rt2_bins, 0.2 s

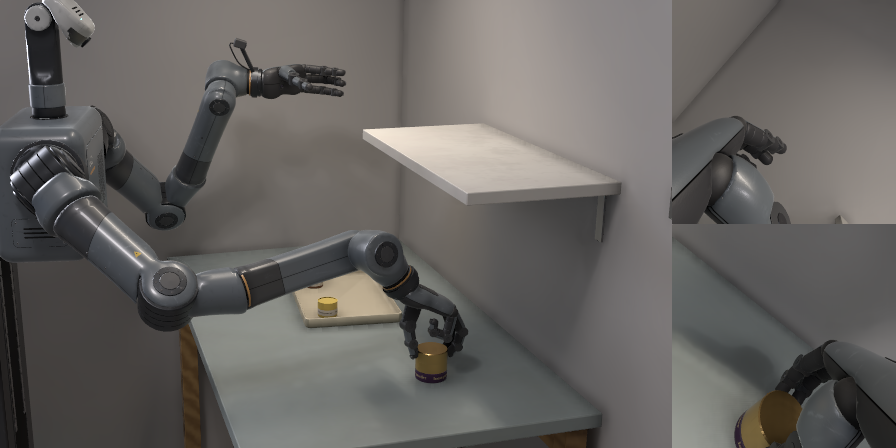R 727 -274 55, 2 0 -100, 99 16 2, 47, tips 13 16 123, 26 79 124, 6 79 124, -13 42 57. L 581 237 455, 76 -64 -11, -64 -76 -5, 96, tips 17 13 122, 29 -106 124, 6 -107 125, -18 -107 121. Camera 403 -1861 754, 9 96 -28, 100 -10 0

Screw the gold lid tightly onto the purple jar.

0 128 128 122 128 128 109 169 128 128 128 128 128 128 128 128 128 128 128 128 123 130 129 128 127 128 0 128 128 128 128 128 128 128 128 128 128 128 128
